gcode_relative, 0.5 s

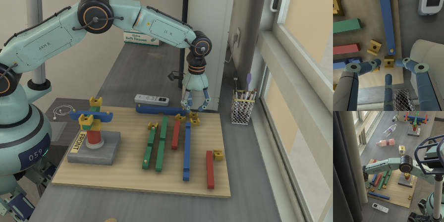R 511 349 862, 0 0 -100, 33 94 0, 39, tips 0 -28 146, 24 14 146, -24 14 146. Base. Camera 801 -591 1466, -33 77 -54, 91 41 3

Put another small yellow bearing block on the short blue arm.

G91 G1 X1.4 Y3.4 Z-3.5 A-0.1 B-0.1 C1.0 S39.2
